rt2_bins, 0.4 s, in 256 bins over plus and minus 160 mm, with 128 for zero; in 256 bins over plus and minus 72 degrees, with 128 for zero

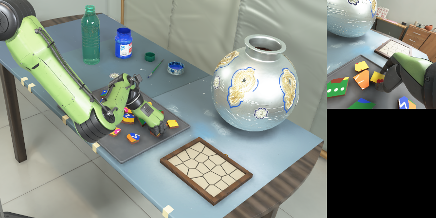R 350 -515 23, 28 -14 -95, -40 -92 1, 17, tips 15 24 124, 15 69 126, 6 44 74, -10 41 66. Base. Camera -782 -706 932, 81 12 -58, 21 -98 8

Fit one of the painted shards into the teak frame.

0 128 128 132 127 128 128 250 129 133 127 129 123 127 128 128 125 128 128 125 128 128 128
